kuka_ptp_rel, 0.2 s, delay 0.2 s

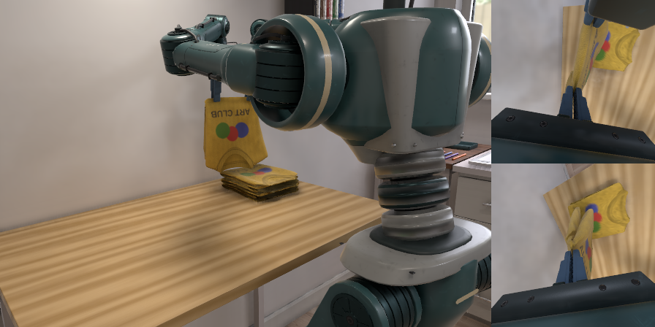R joints 110 11 -104 56 -74 80 133, 621 -60 1106, 24 9 -97, -97 -1 -25, 3. L joints 98 12 -77 57 82 -93 -46, 622 60 1110, 25 -7 -96, -97 0 -25, 5. Torso joints 404. Base. Camera -458 600 1186, 84 -50 -23, -52 -86 -2

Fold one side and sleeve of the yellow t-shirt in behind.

R: PTP_REL {A1 0.02, A2 0.09, A3 0.00, A4 0.11, A5 0.01, A6 -0.03, A7 0.02}
R: GRIP(4.2)
L: PTP_REL {A1 -0.04, A2 0.02, A3 -0.02, A4 0.14, A5 -0.03, A6 0.01, A7 0.10}
L: GRIP(5.0)
SET_base({forward -3.7, left 24.3, turn_left 3.91})
